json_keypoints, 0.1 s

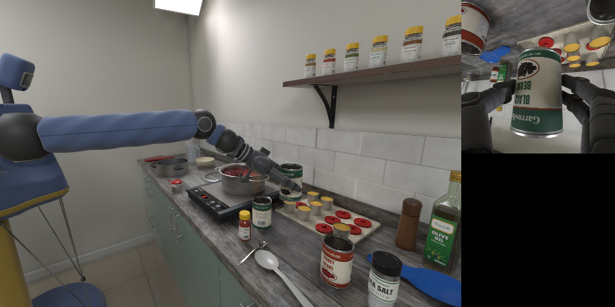R 355 -1283 213, 47 -67 -57, 82 57 0, 64, tips 0 -43 176, 15 44 178, -15 42 178. Base. Camera -324 -1437 468, 85 48 -22, 49 -87 -3
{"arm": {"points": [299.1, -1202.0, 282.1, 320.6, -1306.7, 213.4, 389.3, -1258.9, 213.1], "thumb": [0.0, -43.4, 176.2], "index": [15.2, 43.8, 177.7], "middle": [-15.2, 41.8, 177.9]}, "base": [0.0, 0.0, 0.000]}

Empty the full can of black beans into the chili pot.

{"arm": {"points": [328.8, -1161.9, 298.2, 361.3, -1260.8, 229.3, 416.2, -1218.9, 229.6], "thumb": [0.0, -3.6, 163.3], "index": [15.2, 10.9, 169.7], "middle": [-15.2, 10.1, 169.9]}, "base": [0.0, -0.1, 0.000]}
